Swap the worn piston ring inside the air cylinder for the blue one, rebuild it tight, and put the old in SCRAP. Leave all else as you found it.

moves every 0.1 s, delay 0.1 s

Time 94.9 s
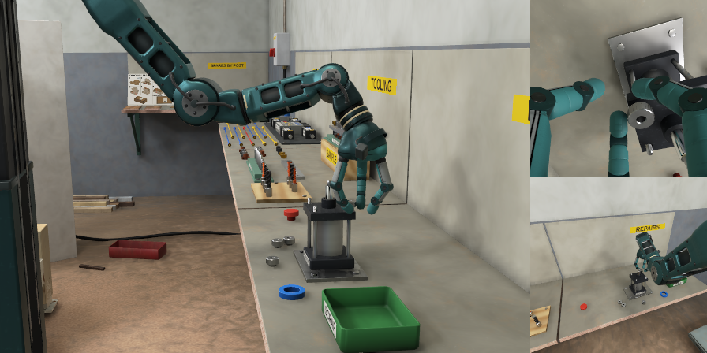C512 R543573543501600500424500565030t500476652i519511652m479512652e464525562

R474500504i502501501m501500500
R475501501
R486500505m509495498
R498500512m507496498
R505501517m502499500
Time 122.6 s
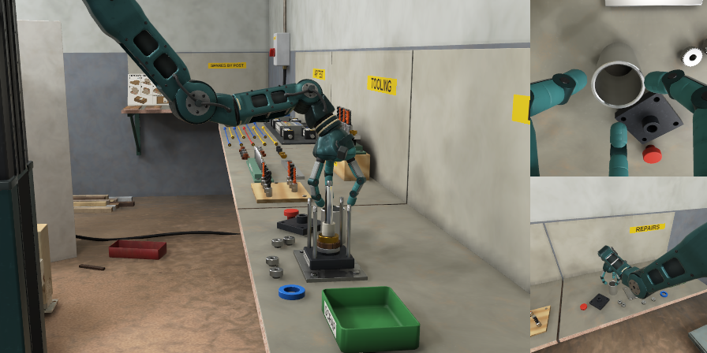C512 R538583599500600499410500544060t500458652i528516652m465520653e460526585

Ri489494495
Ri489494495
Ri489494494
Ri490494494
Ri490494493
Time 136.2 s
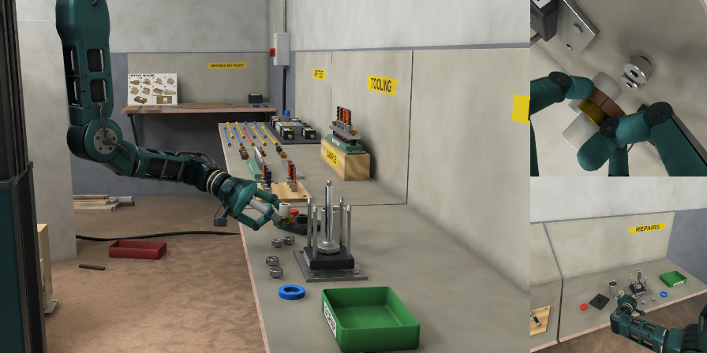C512 R507600592579562499477530593042t500467644i481489599m471517656e412543568

R499513500501500501500
R499509500
R500507500
R500506500
R500504499
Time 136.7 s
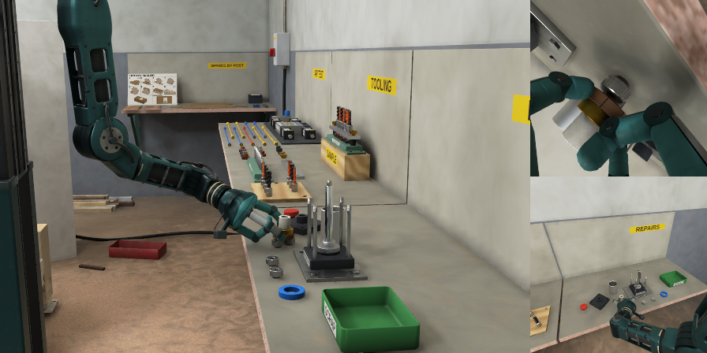C512 R506605592578562500477529593042t500467644i481489599m471517656e414543569

hold
hold
Rt500492503m493504500
Rt500488503m494504498
Rt500485502m494504498
Rt500493500m494504497
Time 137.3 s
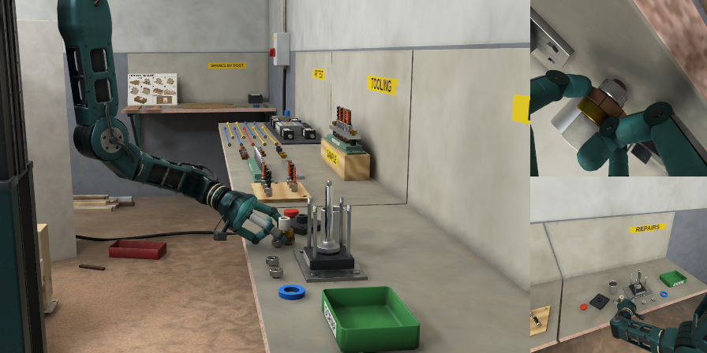C512 R506605592578562500477529593051t500458647i481489599m467519655e414543569

Rt500502500m497502498
Rt500506500
Rt500506500
hold
Rt500503499
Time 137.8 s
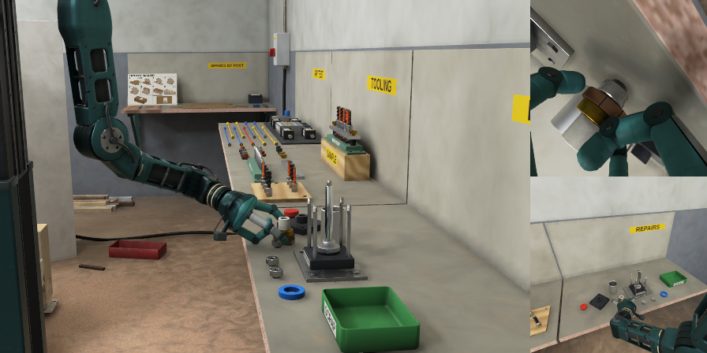C512 R506605592578562500477529593053t500460646i481489599m463521652e414543569

hold
hold
R500494500
R500486501
R500477500
R500470500
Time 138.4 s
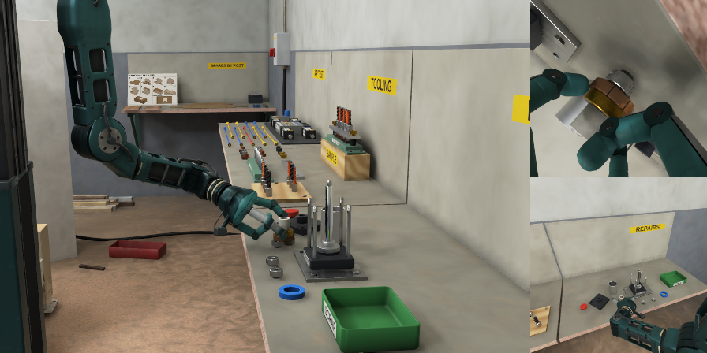C512 R506600592578562500477529593052t500462646i481489599m463521652e412543568

R500461500
R500455500
R500462500
R500474500
R500486500
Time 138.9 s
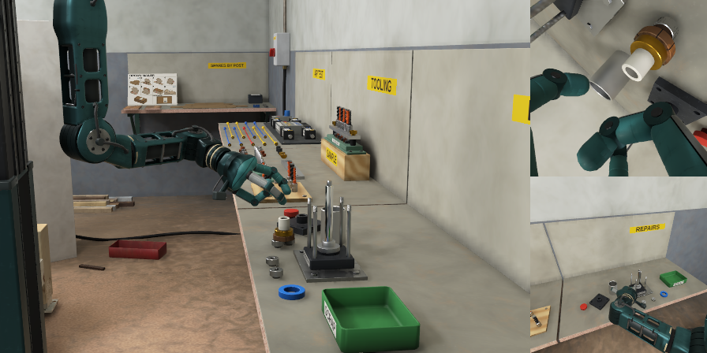C512 R506581592578562500477529593052t500462646i481489599m463521652e409543564

hold
hold
hold
R501497500498497504500t500469507i530517544m504498500
R502495500496494508500t500475507i550529553
R502496499496491512500m504498500
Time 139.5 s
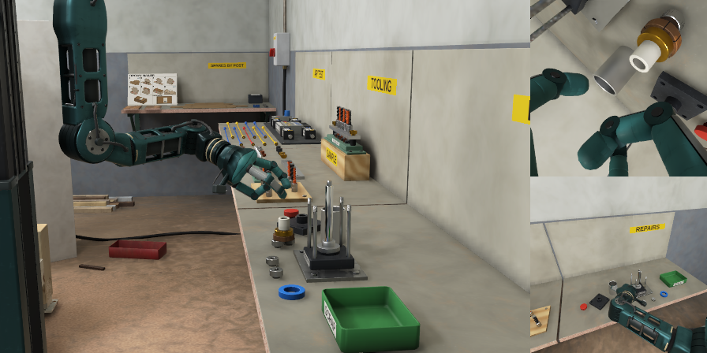C512 R506579592576565501473530592054t500447651i489494621m464521652e409543564

R503498499495489514500t500494500m503498500
R504499499494489515500t500496500
R505501499494489515500t500498500
R505503499495489515500t500505499
R505504499495489514500t500512500
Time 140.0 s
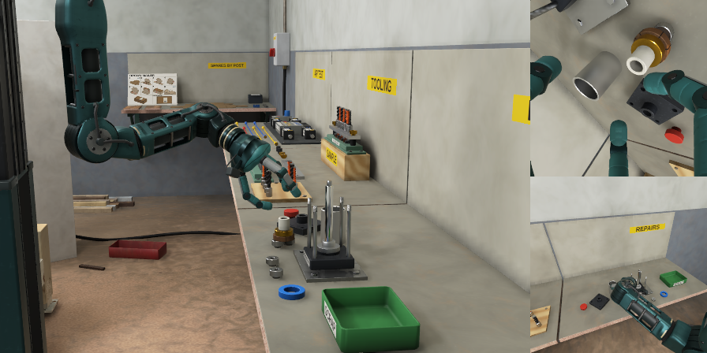C512 R508579592555583507449527581076t500434653i531518652m468519652e412543567

R504504499494489514500t500516500
R503504499494489515500t500514500
R503505499494489515500t500512500
R503506500494488515500t500512500
R503507500495488515500t500501500i499499500m502499500
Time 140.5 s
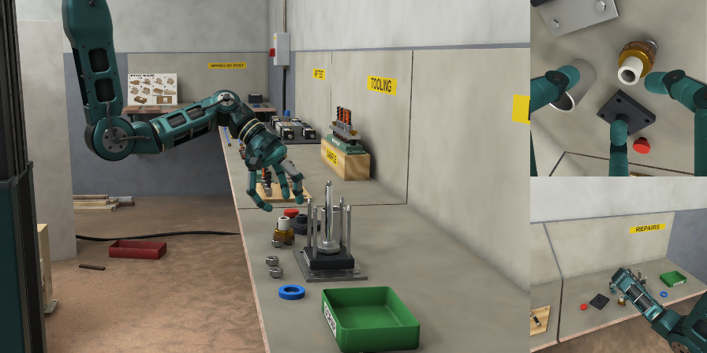C512 R509582591529596506427518566063t500454653i531518652m468518652e422542572

R503507500495489514500t500506498i491495497m510494497
R502506500495491513500t500503500i501500500m501500500
R501505500496492511500t500505500m498501500
R500504500497494507500t500503501
R500503500498497504500
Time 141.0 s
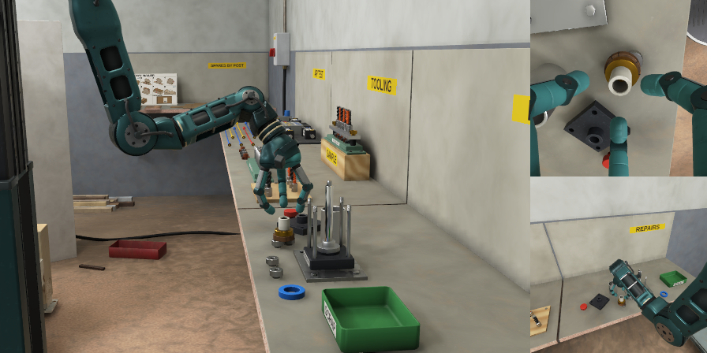C512 R509585591505600502414503551055t500461652i530517652m470517652e431540575

R500502500499498503500t500502500
R500501500499498503500t500501500
R500501500
hold
hold
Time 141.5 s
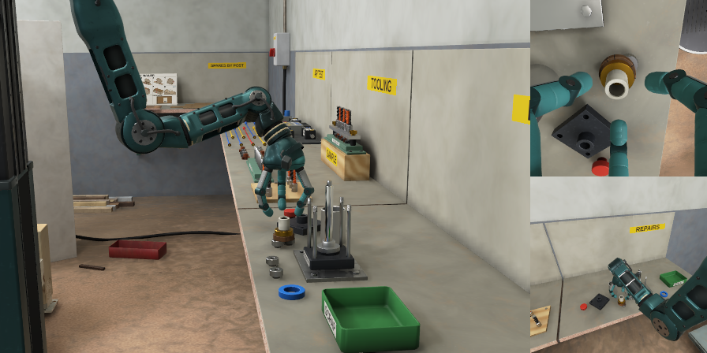C512 R509586591500600500412500548056t500464653i532518652m469518652e433540576

hold
R501508500
R501516500
R501520500
R500520500
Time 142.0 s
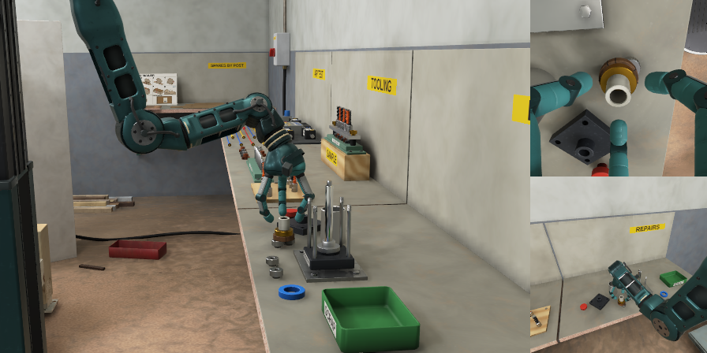C512 R510592591500600500412500548056t500464653i532518652m469518652e433540576

R500517500
R499513500
hold
R500502500
hold
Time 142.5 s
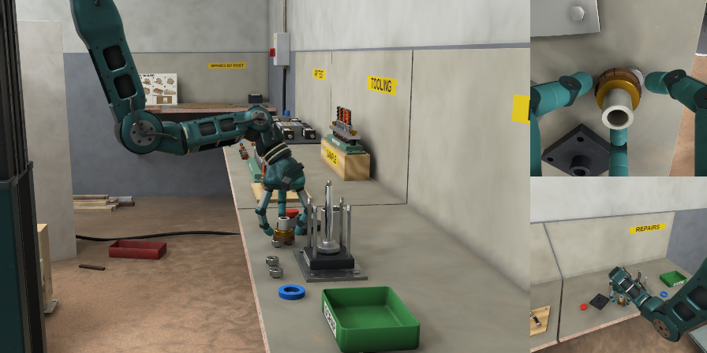C512 R510597591500600500412500548056t500464653i532518652m469518652e433540575

hold
Rt500503500i498499500m502499500
Rt500505500i496498500m503498500
Rt500505500
Rt500505500i496498500m503498500
Rt500505500i496498500m503498500
Rt500505500i496498500m503498500
Rt500505500i496498500m503498500
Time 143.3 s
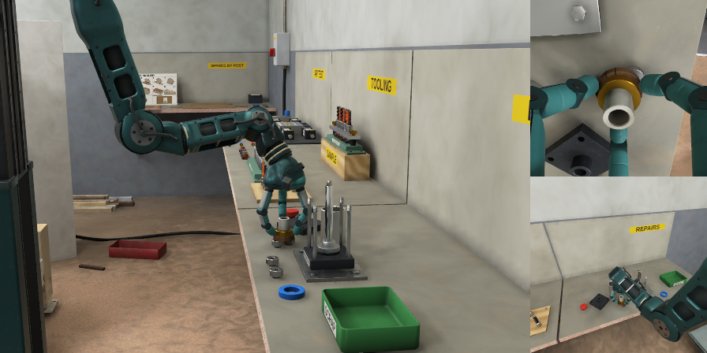C512 R510597591500600500412500548044t500471653i526515652m473516652e433540575

Rt500505500i496498501m503498501
Rt500499500i501500500m503498501
Rt500502499i497499499m502499499
Rt500507497i492495496m507496496
Rt500509497i489494496m509495496
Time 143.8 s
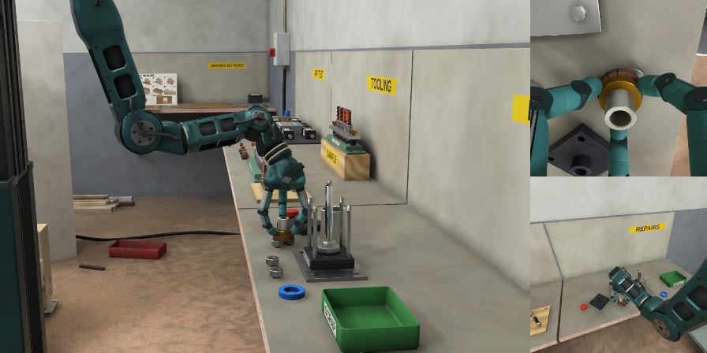C512 R510597591500600500412500548039t500474653i525514653m475514653e433540575

hold
hold
R499493501
R498487504
R493486512500501500500
